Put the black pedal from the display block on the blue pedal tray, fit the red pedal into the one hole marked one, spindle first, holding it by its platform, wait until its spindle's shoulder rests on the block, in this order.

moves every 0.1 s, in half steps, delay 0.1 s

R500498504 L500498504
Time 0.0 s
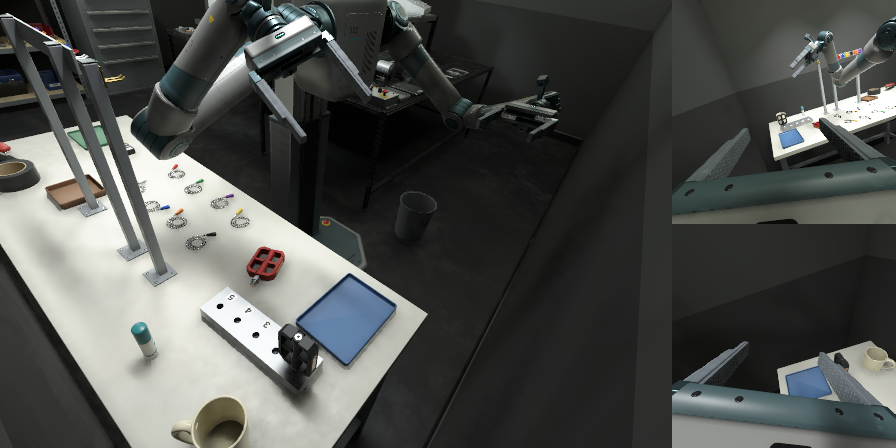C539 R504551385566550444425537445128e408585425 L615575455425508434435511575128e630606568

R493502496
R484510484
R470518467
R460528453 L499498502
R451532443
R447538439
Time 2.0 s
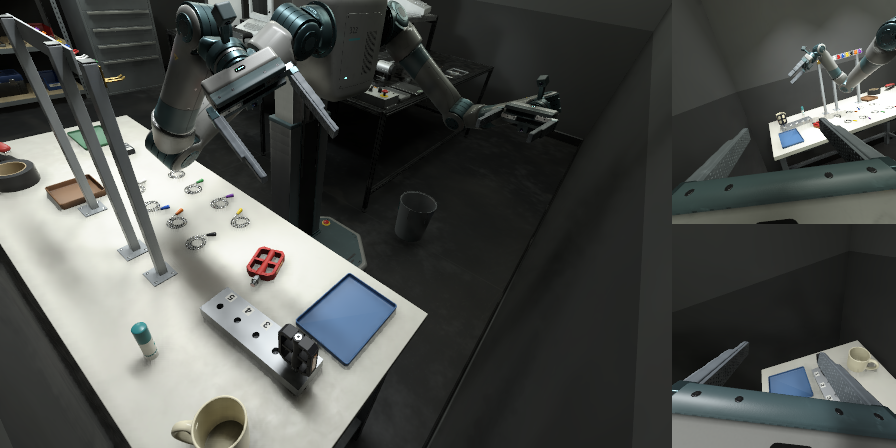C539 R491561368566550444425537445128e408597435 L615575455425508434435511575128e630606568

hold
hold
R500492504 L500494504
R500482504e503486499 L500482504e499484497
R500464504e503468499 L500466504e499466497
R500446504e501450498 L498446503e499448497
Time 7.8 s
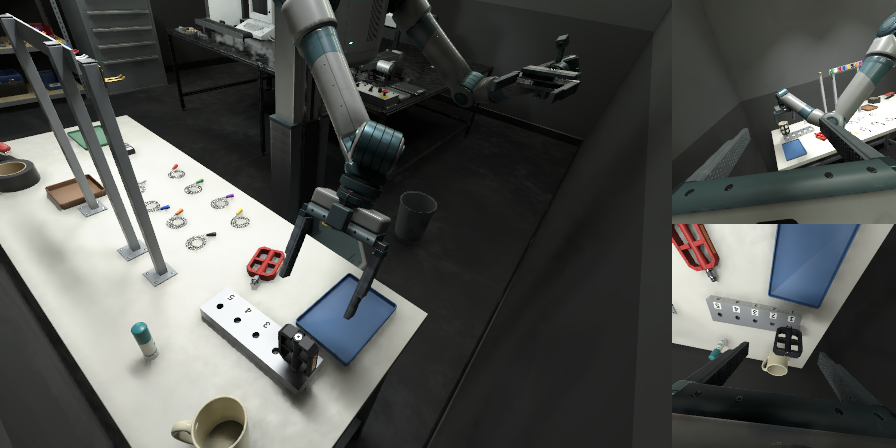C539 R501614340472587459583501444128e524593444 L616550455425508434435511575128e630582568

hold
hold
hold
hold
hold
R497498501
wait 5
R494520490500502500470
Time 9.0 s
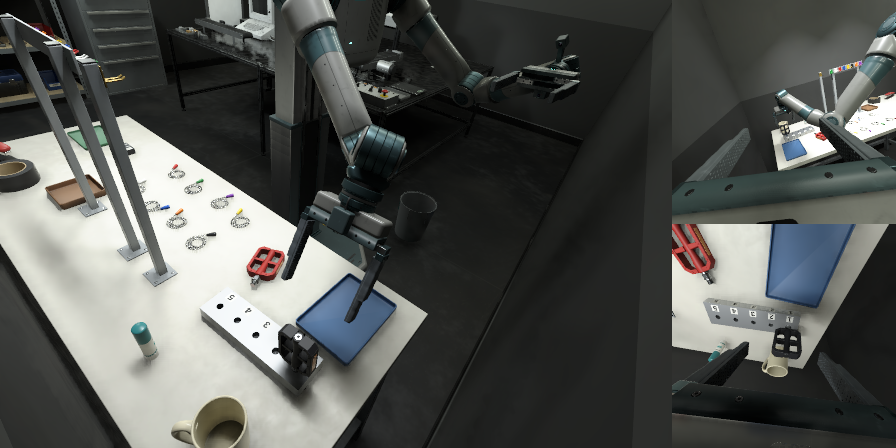C539 R501614340471587459582500443128e525593444 L615550455425508434435511575128e630582568

R489544475
R483574461
R477592451
R474596451
R472592455
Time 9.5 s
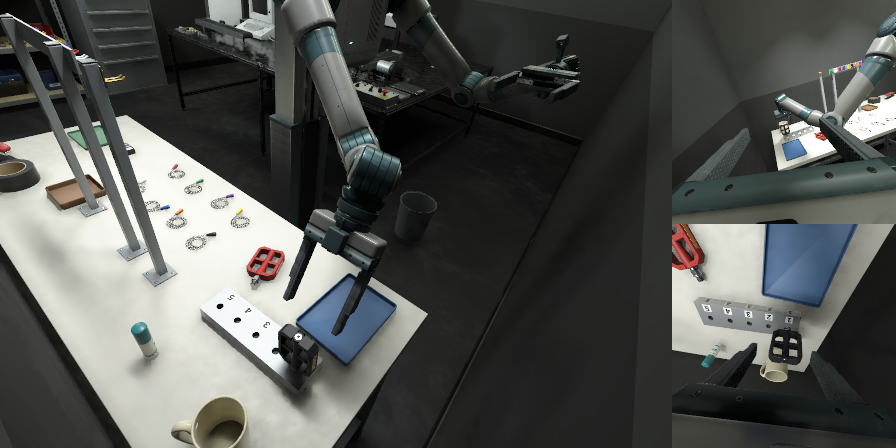C539 R499623335471587460581500442098e522594442 L615550455425508434435511575128e630582568

R474576465
R481558473
R488534484
R494518494
hold
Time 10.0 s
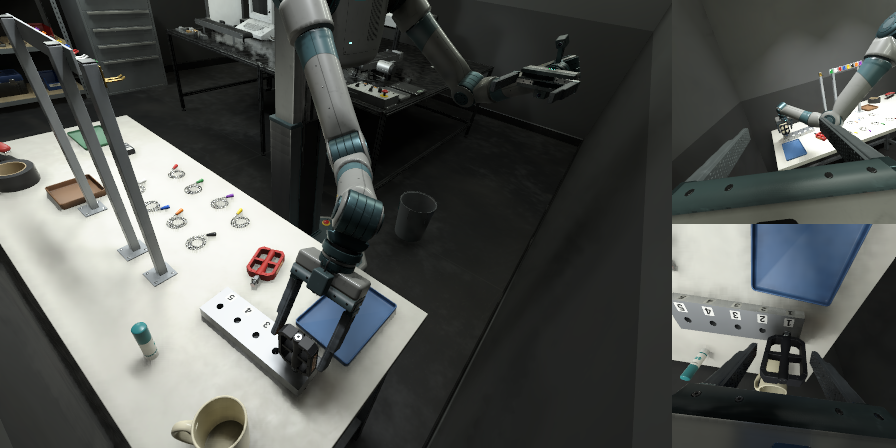C539 R495638328471587460581500442098e515595439 L615550455425508434435511575128e630582568

hold
hold
hold
R499496502501500498460
R499496502501500498460
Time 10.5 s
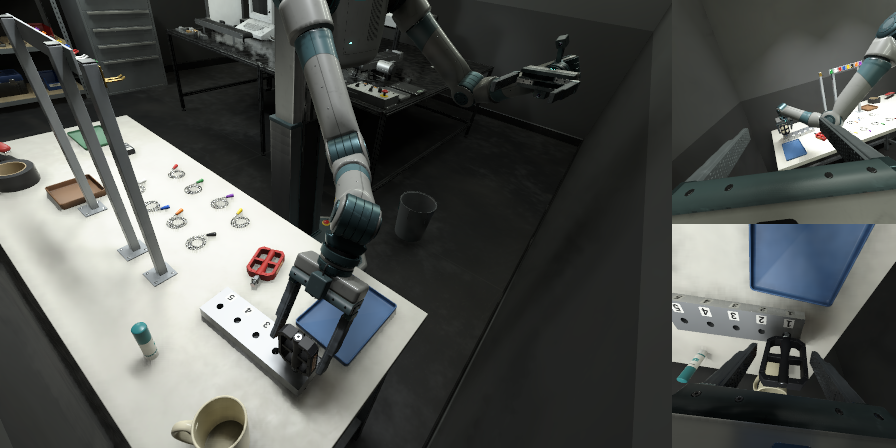C539 R495639327471587459581500442096e515595439 L615550455425508434435511575128e630582568

R499496502500500500460
R496498503500500500490
R498492503500500500490
R496480503500500500490
R498464503501498503500
R498442503500494504500
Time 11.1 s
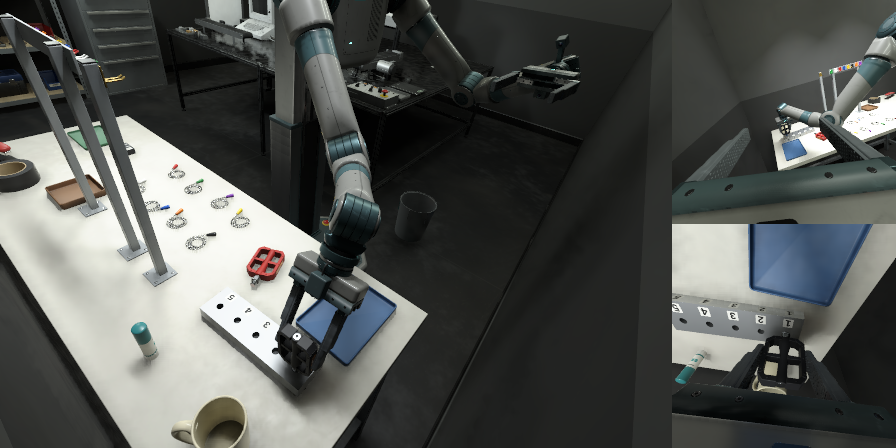C539 R495638327472587459582499442074e515595439 L615550455425508434435511575128e630582568

R502432508502480513500
R509430517504460521500
R519442524509438530500
R524460531510422540500
R528476536511412545500
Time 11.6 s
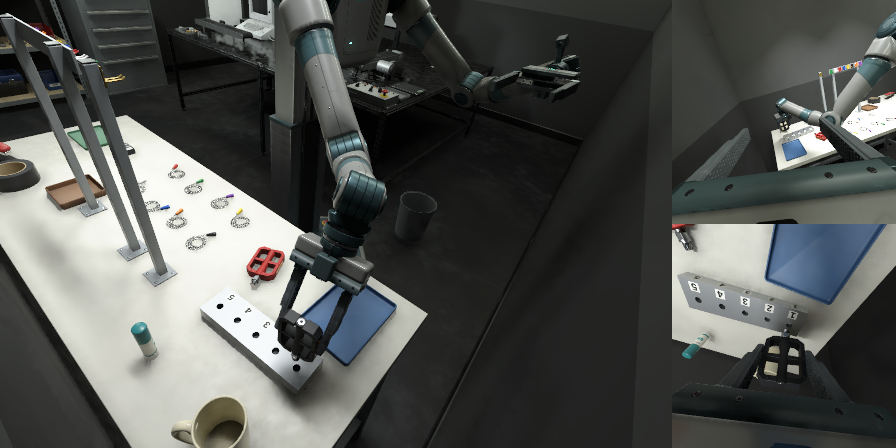C539 R496627329472585456592510461074e513597441 L615550455425508434435511575128e630582568

R529490539510406551500
R530500540511404554500
R530506540510404556500
R530508540509406558500
R530508540508406559500
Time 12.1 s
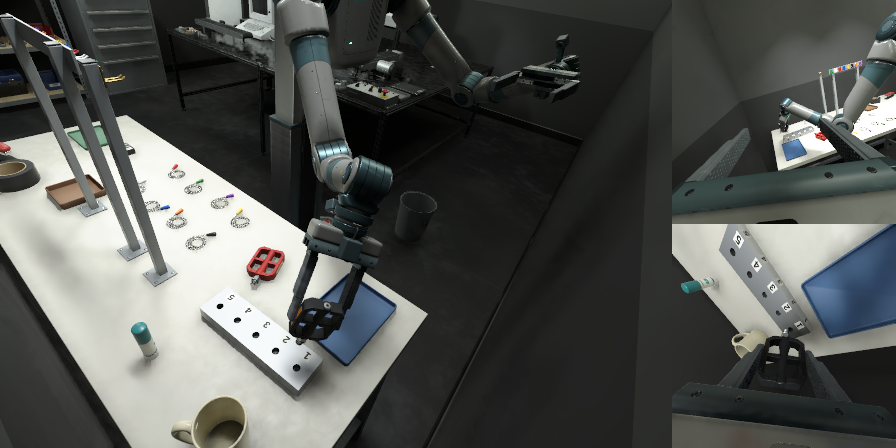C539 R501625336474580446590540515074e504606448 L615550455425508434435511575128e630582568

R530510540507408561500
R530510540506408563500
R529510542505410565500
R529510542504410566500
R529512542503412568500
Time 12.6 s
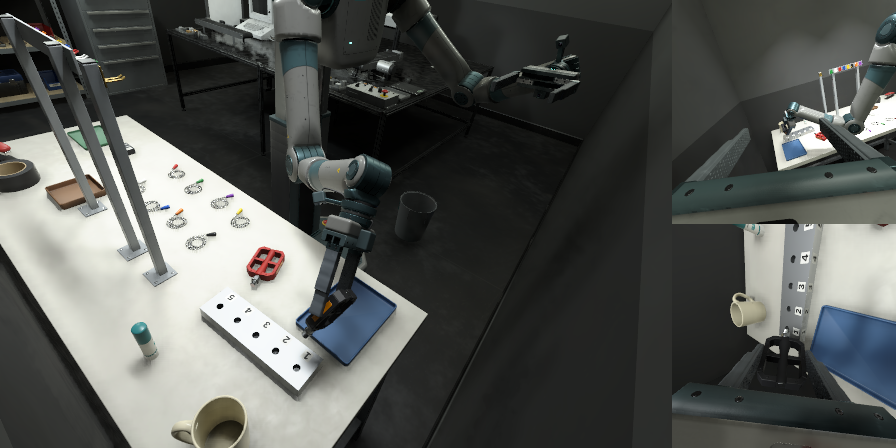C539 R508628343479572434537568563074e481614456 L615550455425508434435511575128e630582568

R528514541501412569500
R529518539500414571500
R527520538497414571500
R525522537496416573500
R523524536493418574500
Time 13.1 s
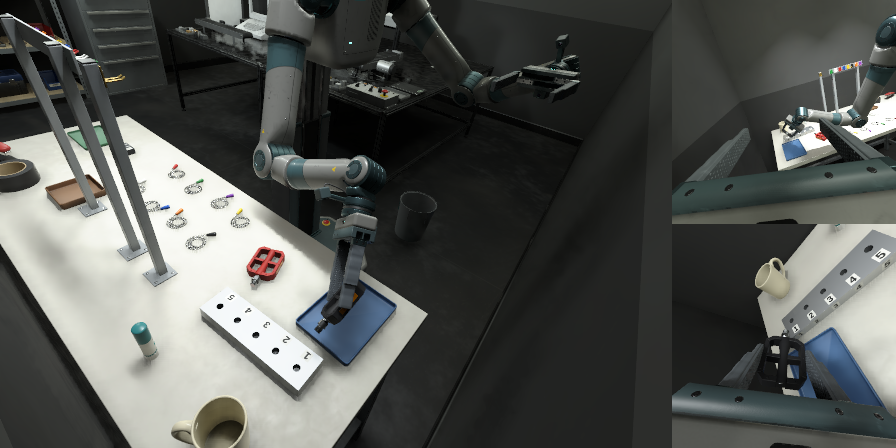C539 R513631350487566426472569566074e463614455 L615550455425508434435511575128e630582568

R522528535492420576500
R521532532489422577500
R518534529488424576500
R518536526486428575500
R514538524485436567500
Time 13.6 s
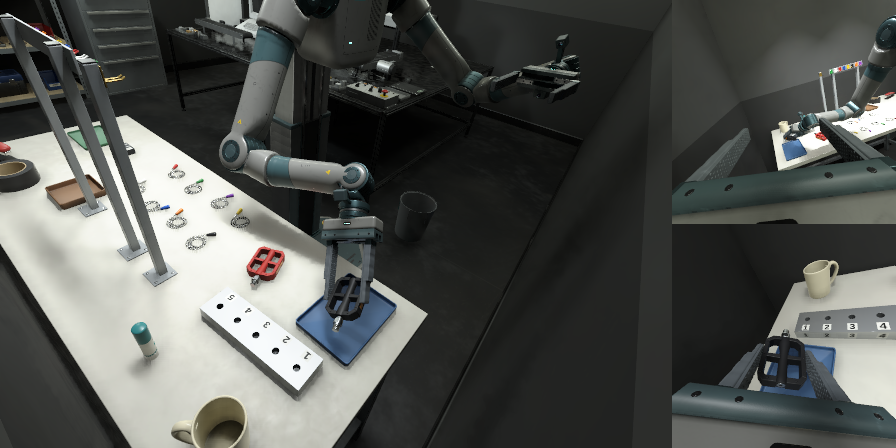C539 R518636356498557418415542532074e444607450 L615550455425508434435511575128e630582568

R512540523487444561500
R512542520489454549500
R511542517491466536500
R510534515494478524500
R506522510
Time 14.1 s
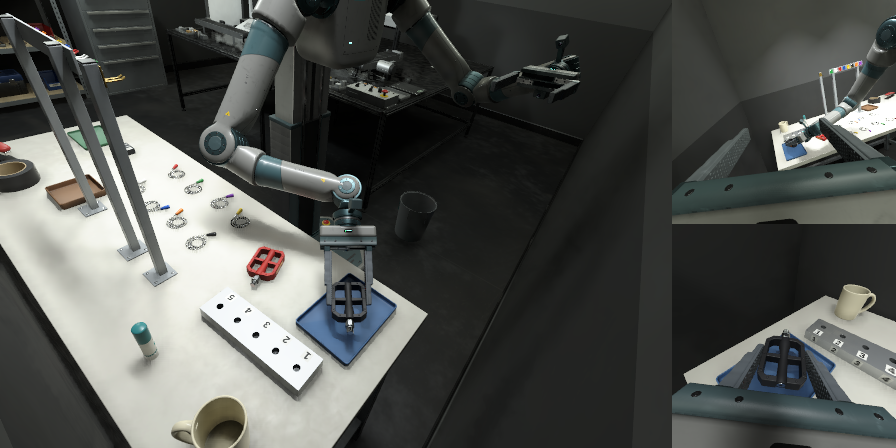C539 R520644359507551414400506495074e435600444 L615550455425508434435511575128e630582568

R503508506
hold
hold
hold
R501508503
R501518503
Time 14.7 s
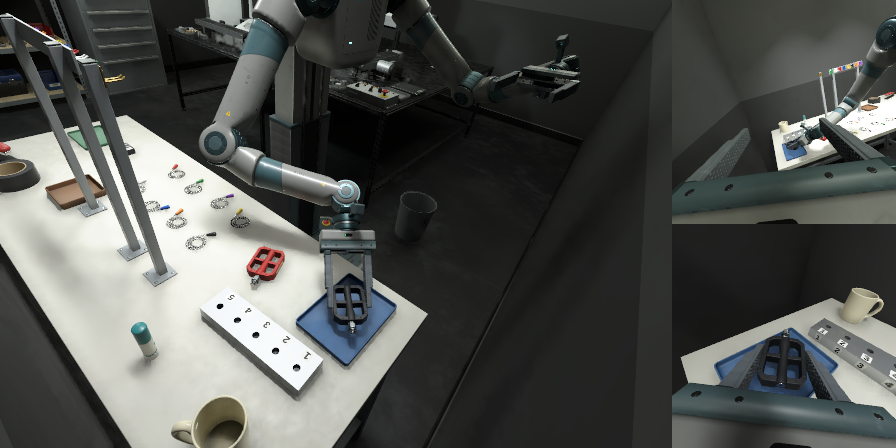C539 R521648360509550414400500490074e435600444 L615550455425508434435511575128e630582568

R501528503
R501530503
R498526503
R498520503
R498512503
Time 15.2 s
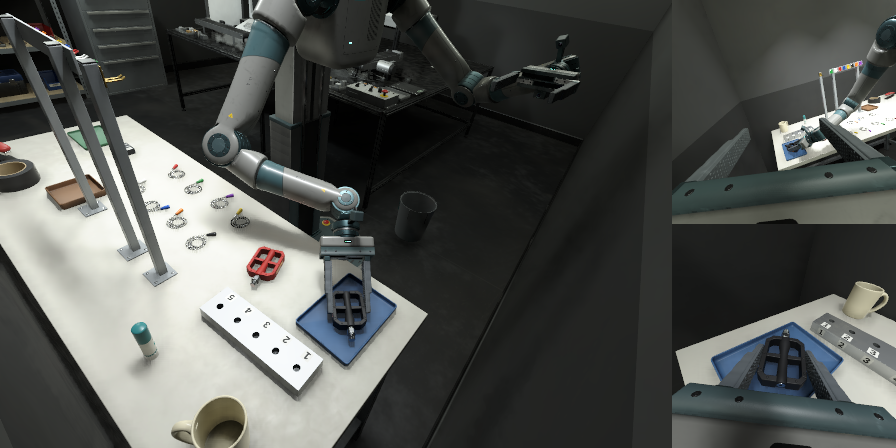C539 R521654360509550414400500490074e437602445 L615550455425508434435511575128e630582568

hold
hold
hold
R499498502
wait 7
R499496502500500500524
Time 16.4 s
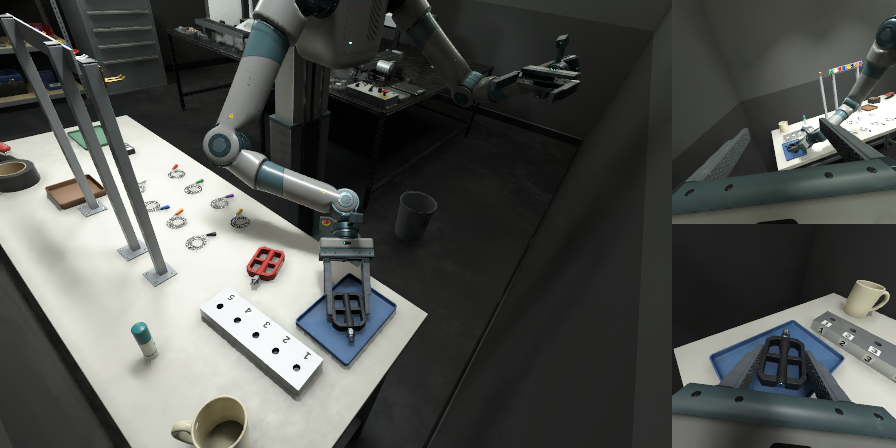C539 R521654360508550414400500490074e437602445 L615550455425508434435511575128e630582568

R499498502
hold
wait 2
R500484504
R500464509
R489440519503502499500
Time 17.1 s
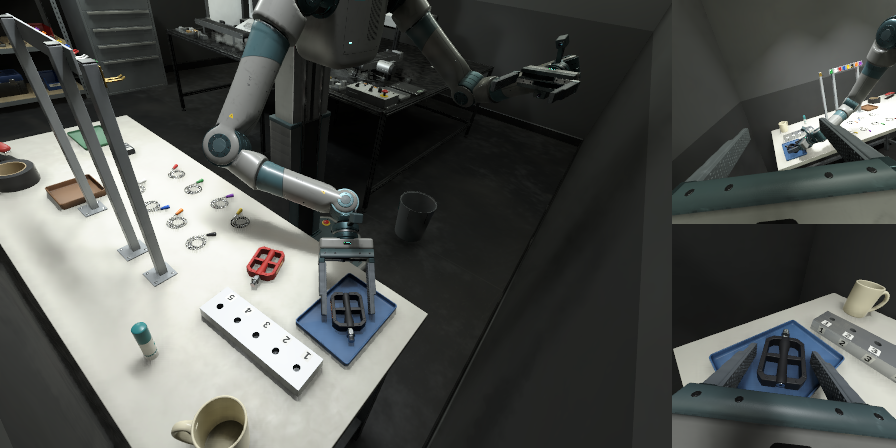C539 R521654360508550414400500490098e437602445 L615550455425508434435511575128e630582568

R475422532507506499500
R447426550518512501500
R417446571529518502500
R391474586538524501500
R376494596544526499500e425468520
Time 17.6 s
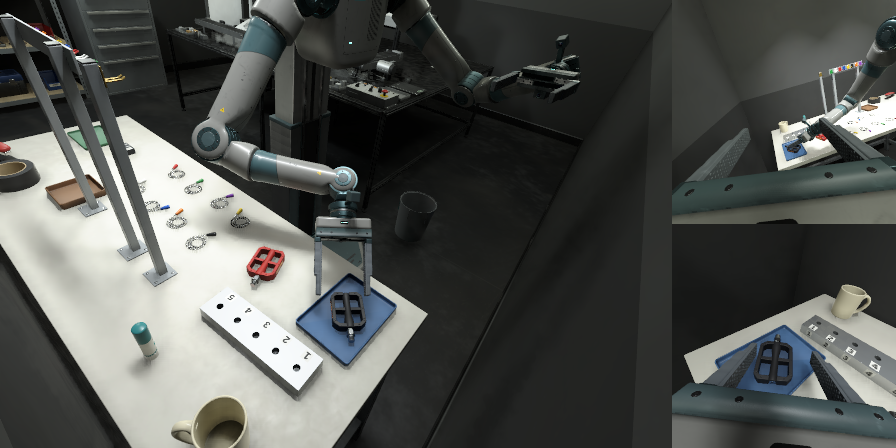C539 R515642366505556417400501495098e430597444 L615550455425508434435511575128e630582568

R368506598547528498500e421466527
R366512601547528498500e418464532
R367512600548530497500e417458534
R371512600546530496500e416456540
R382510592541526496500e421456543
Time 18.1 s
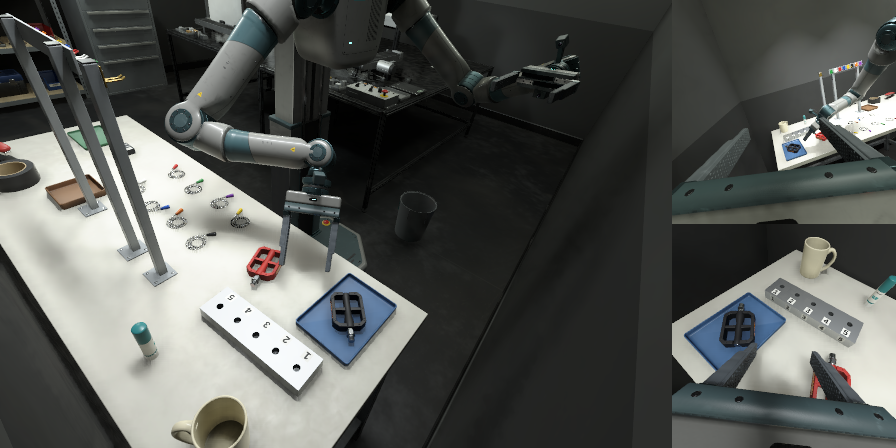C539 R492643384494578437401501512098e414590449 L615550455425508434435511575128e630582568

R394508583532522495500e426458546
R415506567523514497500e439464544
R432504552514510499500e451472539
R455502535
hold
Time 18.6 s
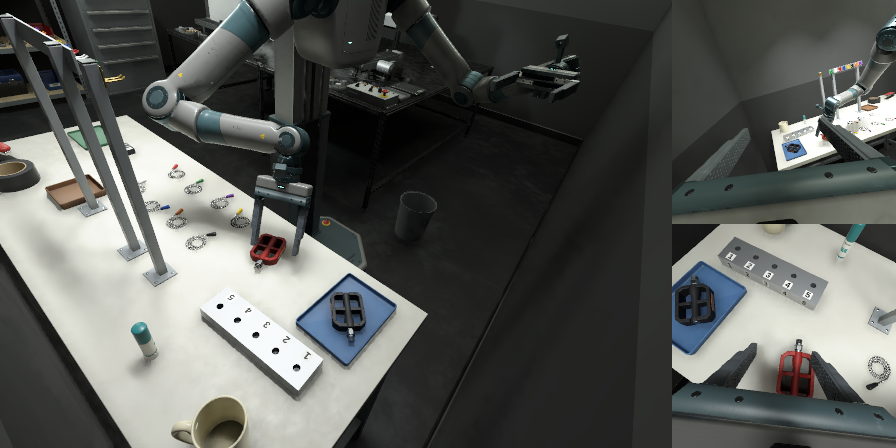C539 R473645399490589456403501525098e400582458 L615550455425508434435511575128e630582568

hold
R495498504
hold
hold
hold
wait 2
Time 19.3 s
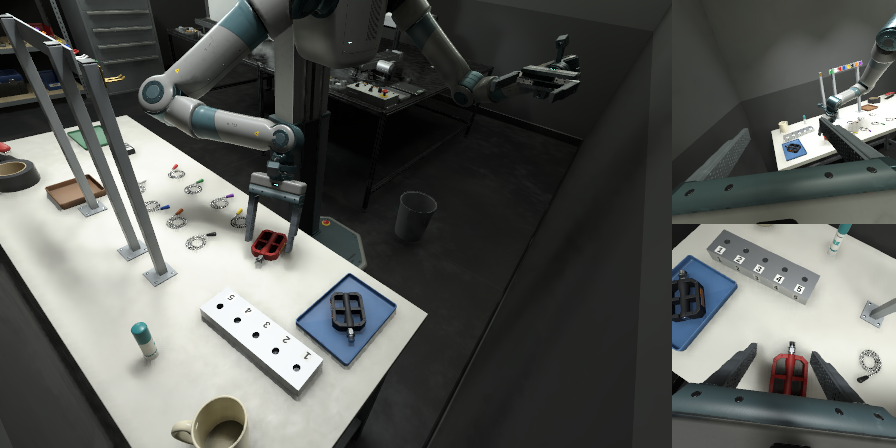C539 R469645401489590458404500526098e397581460 L615550455425508434435511575128e630582568

R500494521
R498490540
R499486568
R498488581501500498500
R495512575
R491540557503498499500e492514544
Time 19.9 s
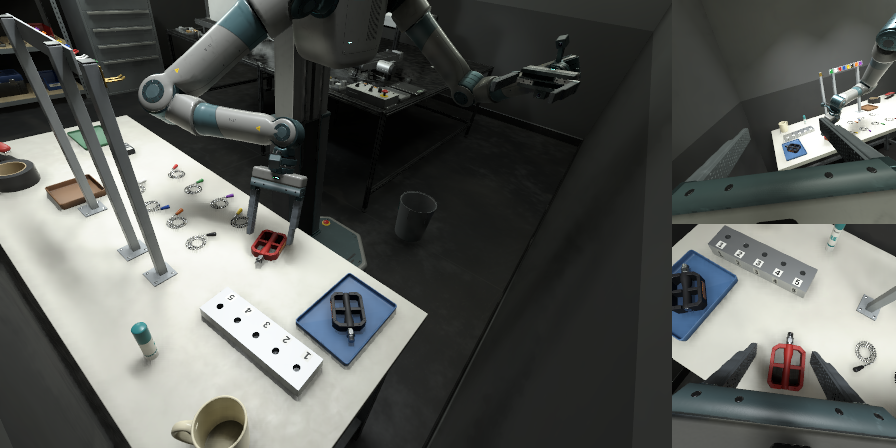C539 R469644409489590457403500526098e396581463 L615550455425508434435511575128e630582568

R489560524e499516534
R491566500
R492558486503500499500
R493546484
R496530491
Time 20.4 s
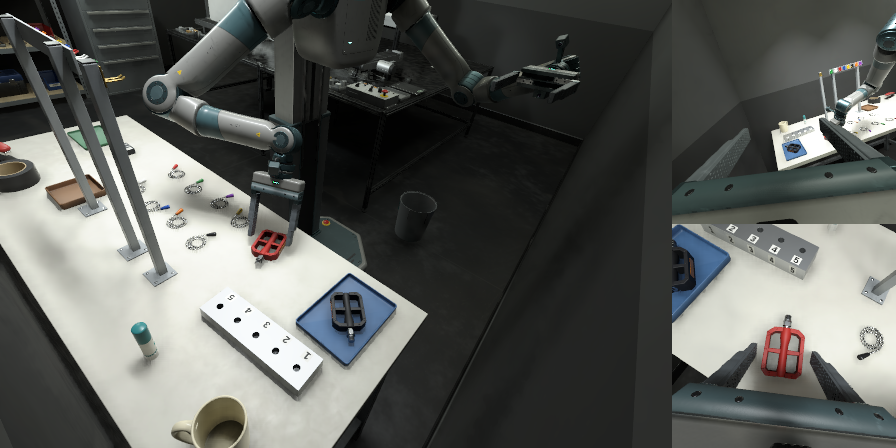C539 R468653414489590459403500526098e395583469 L615550455425508434435511575128e630582568

hold
R500504500
hold
hold
hold
R499498502500500500460
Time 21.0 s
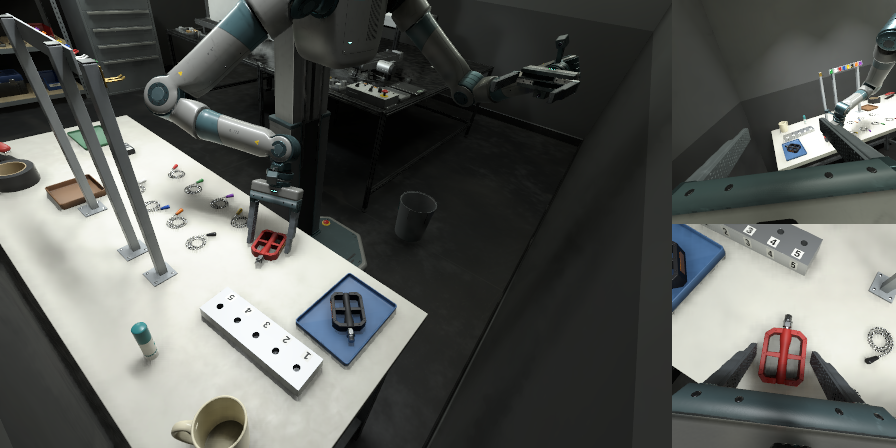C539 R467657412490591459403500526098e396584469 L615550455425508434435511575128e630582568

R499498502500500500460
R499498502500500500460
R499498502499500502490
R499496502500500500490
R499484502498500499490
R499466502
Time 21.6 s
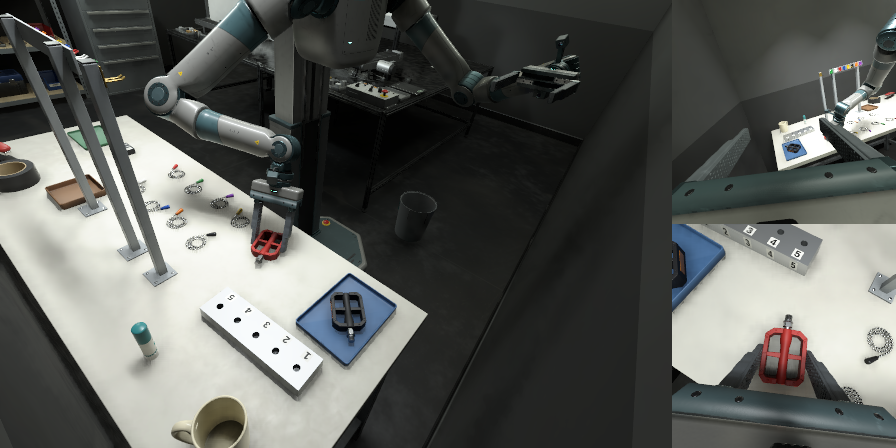C539 R467657412489591460403500526074e396584469 L615550455425508434435511575128e630582568

R501442503497506498500
R503422499494514494500e497496496
R510402487487530486500e509516512
R515394469480548475500e525540525
R525400443470568463500
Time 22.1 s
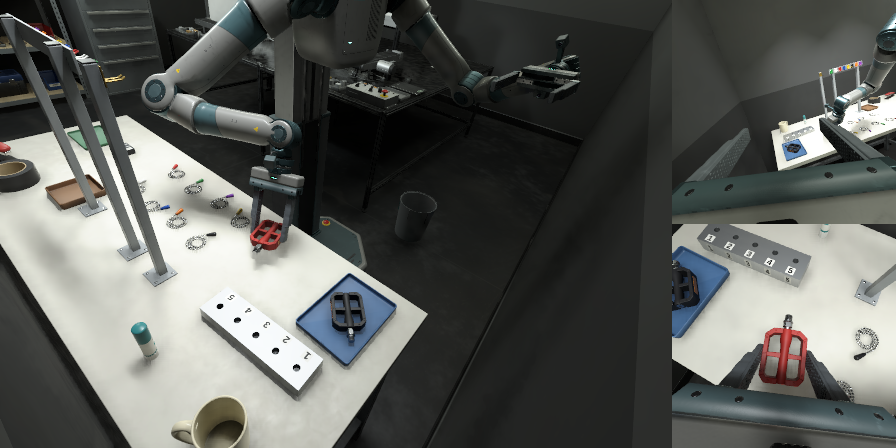C539 R468645411490590457406506534074e395582469 L615550455425508434435511575128e630582568

R533418420465580451500
R539440401461588442500
R542458388460588436500
R542470384461586430500
R541476381463582427500
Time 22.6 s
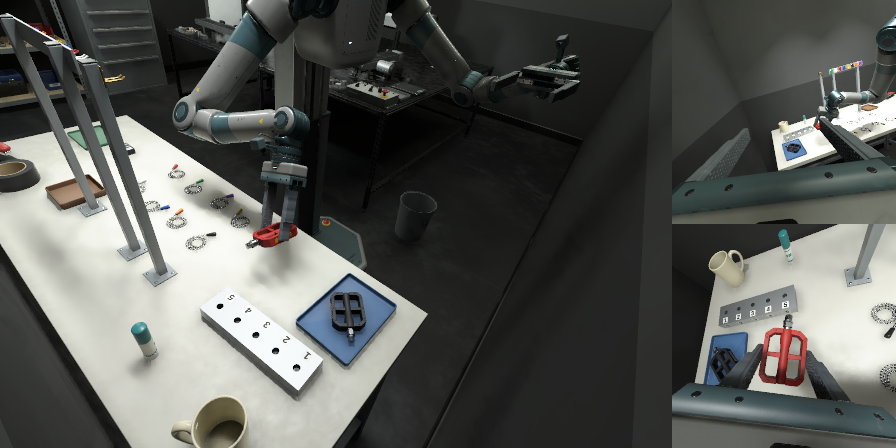C539 R475632394492582443443544570074e408598476 L615550455425508434435511575128e630582568

R541478381463580422500
R538478382465576419500e651582534
R538478382467572415500e656572528
R537476383469570412500
R536476385471566408500
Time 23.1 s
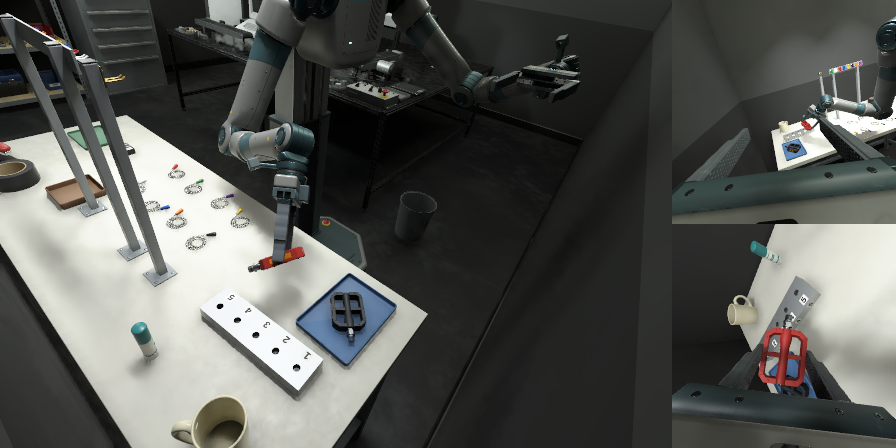C539 R482628371499570428513571569074e434614482 L615550455425508434435511575128e630582568

R534476386473562405500
R531476387475558401500
R530476389479554399500
R530478389482550396500
R530480389484546397500
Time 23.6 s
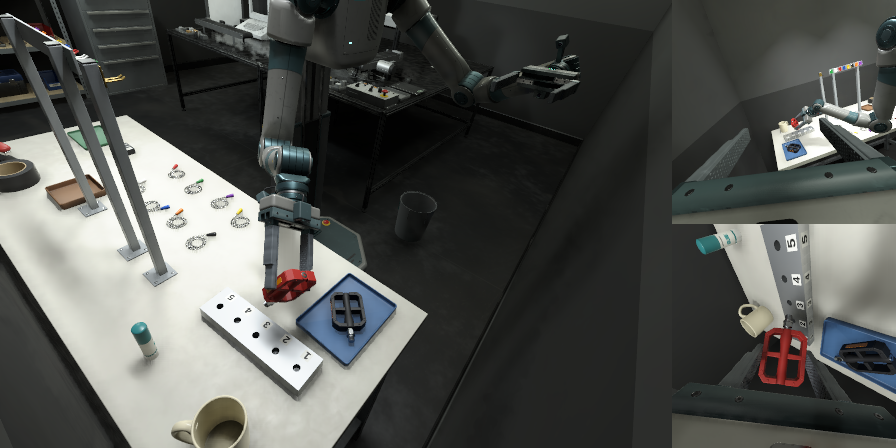C539 R489624347509554416581545537074e467622480 L615550455425508434435511575128e630582568

R530484389487538408500
R528492392490530423500
R524512412492520448500
R516530438495512468500
R510540466
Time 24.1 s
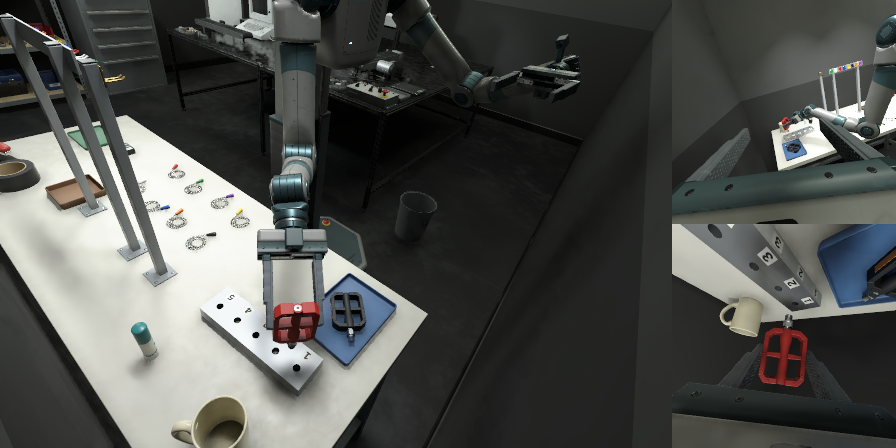C539 R494624329515543411598504518074e482620472 L615550455425508434435511575128e630582568

R503536486
R501524498
hold
hold
R499500502
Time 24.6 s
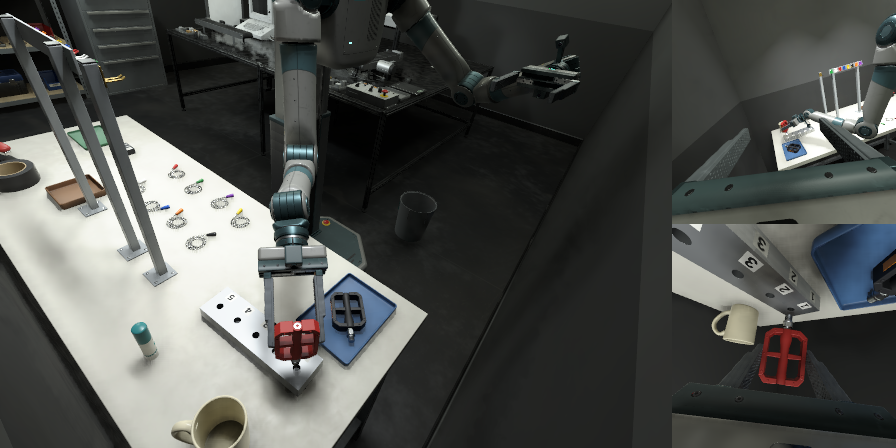C539 R495630326515542410599500517074e483619470 L615550455425508434435511575128e630582568

hold
hold
hold
R500500500
R503504499
R504508497499500497500
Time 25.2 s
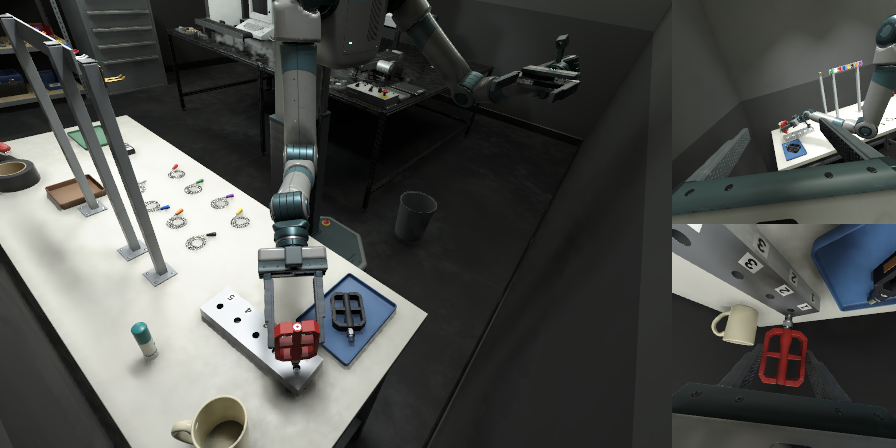C539 R495631326515542410599500517074e483619470 L615550455425508434435511575128e630582568

R504510497
R501510498
R500510500500500500500
R499510502e508498498
R499510502e508498498
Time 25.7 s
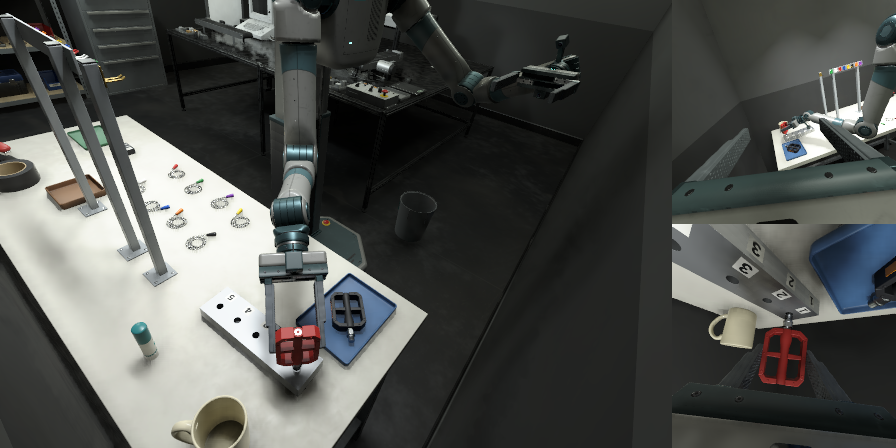C539 R495633325516542410599499517074e483619470 L615550455425508434435511575128e630582568

R499510502e507498499
R499510502
R499514502
R499512502
R499512502
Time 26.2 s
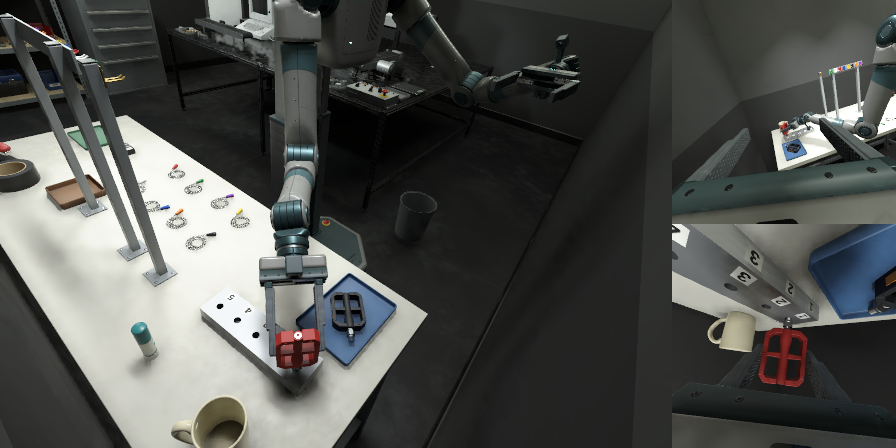C539 R495636325515542410599499517074e483619470 L615550455425508434435511575128e630582568

R499510502
hold
R499506502
hold
hold
R499498502500500500500
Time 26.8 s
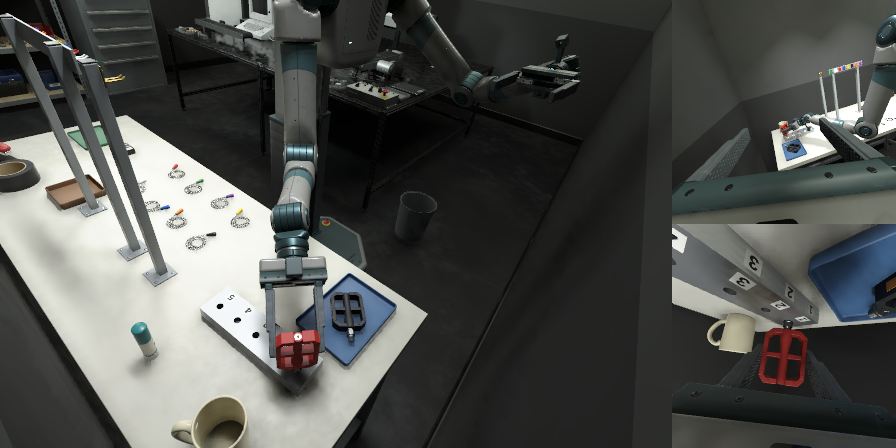C539 R495637325515541410599500517074e483619470 L616550455425508434435511575128e630582568

hold
hold
hold
R499496502
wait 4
R499498502500500500527
hold
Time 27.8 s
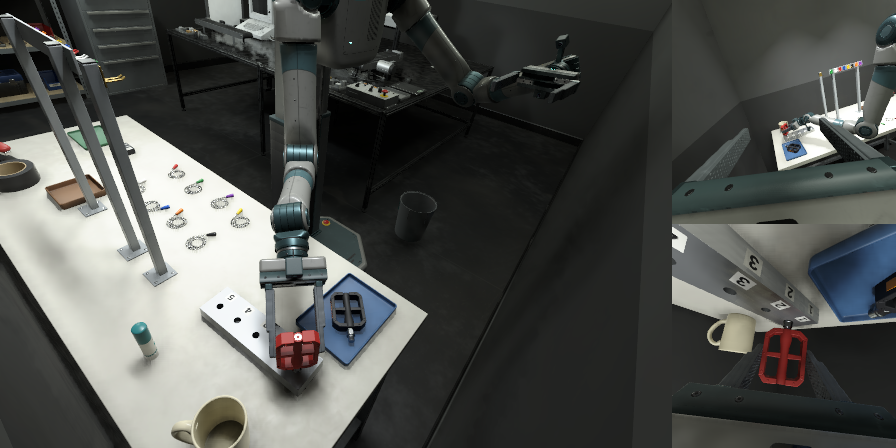C539 R495637325515541410599500517074e483619470 L615550455425508434435511575128e630582568

hold
hold
R497494514
R494488536503500499500
R488478562509500500500
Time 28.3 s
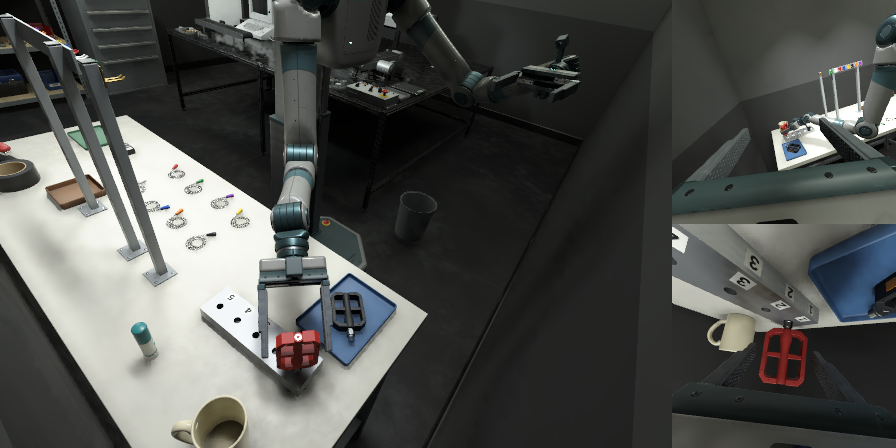C539 R495636327515542410599500517101e483619472 L615550455425508434435511575128e630582568

R485462585517500503500
R481442595527500506500
R482424593533500507500
R485416581533500507500
R488418567528500504500
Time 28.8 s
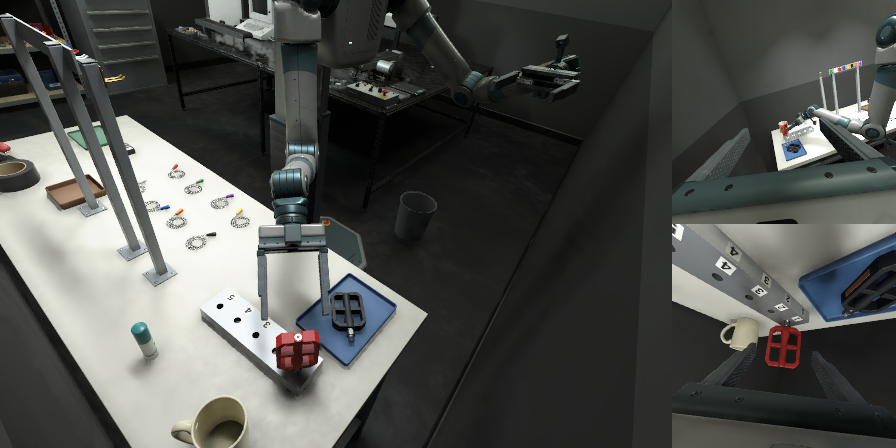C539 R492628341514553417599500517101e484621477 L615550455425508434435511575128e630582568

R491434550520500502500
R492458530
R496478516
hold
hold
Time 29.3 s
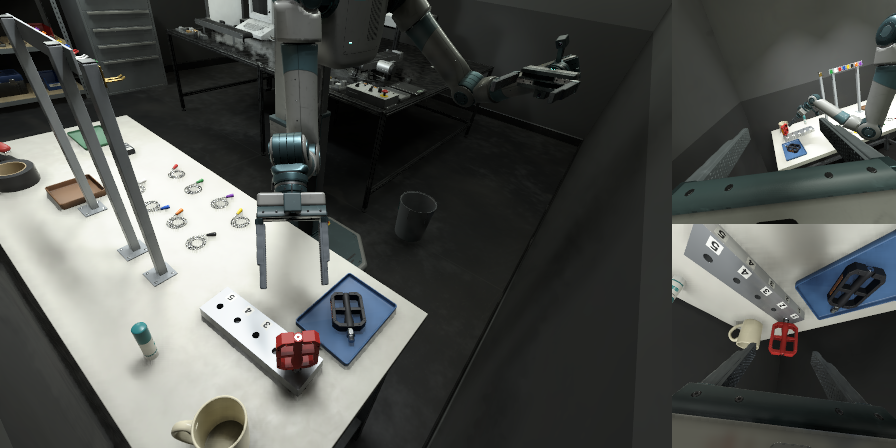C539 R491618349514562423599499517101e485620474 L615550455425508434435511575128e630582568

R499496502
hold
hold
hold
hold
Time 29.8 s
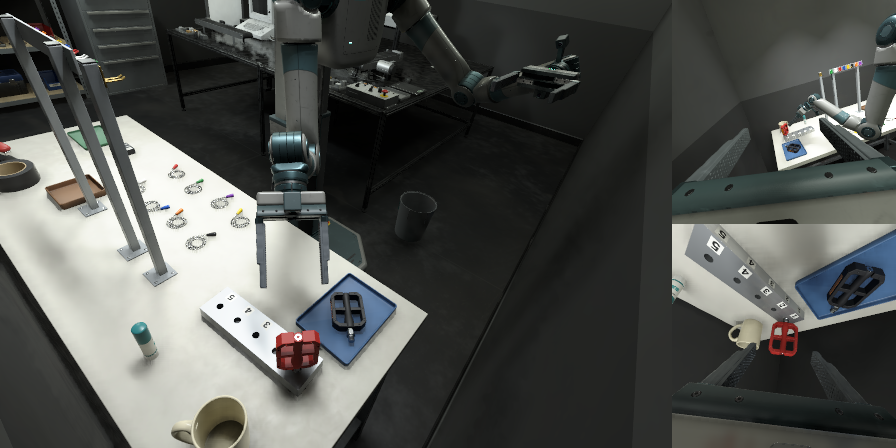C539 R491618349514562423599499517101e485620473 L615550455425508434435511575128e630582568

hold
hold
hold
hold
hold
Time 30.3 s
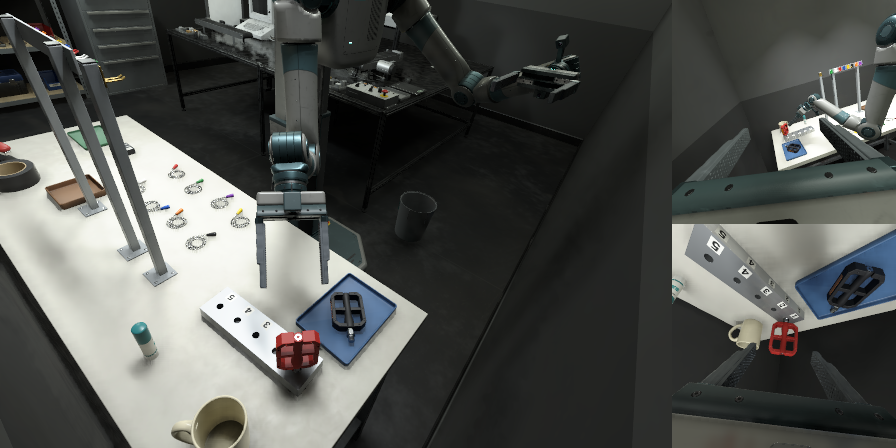C539 R491618349514562423599499517101e485620473 L615550455425508434435511575128e630582568

hold
hold
hold
hold
hold
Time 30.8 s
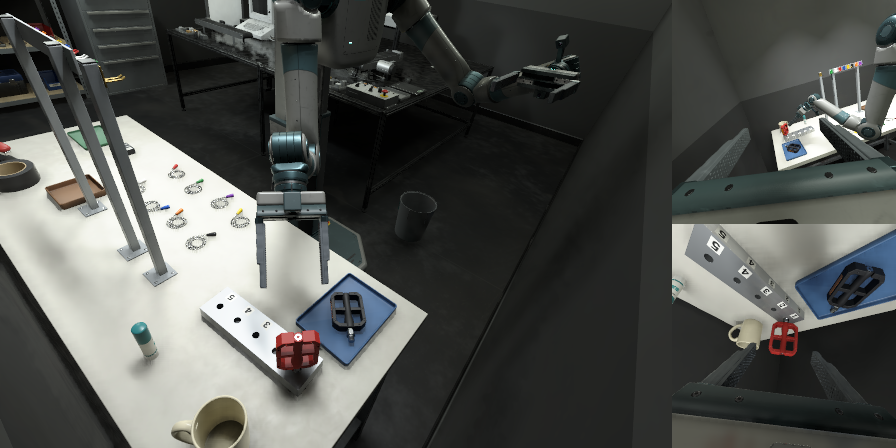C539 R491618349514562423599499517101e485620473 L615550455425508434435511575128e630582568

done
